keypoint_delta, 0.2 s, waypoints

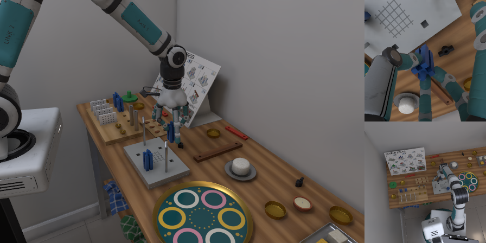R -21 468 805, 1 100 1, 86 -2 50, 20, tips 0 -21 147, 89 -29 145, 10 14 146, -10 13 146, -89 -29 145. Base. Camera 1416, 2 49 87, 100 -3 0

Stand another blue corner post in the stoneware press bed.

R506506472509499503485501489t500513493i500500500m497489495r505489494l500500500 B500499500
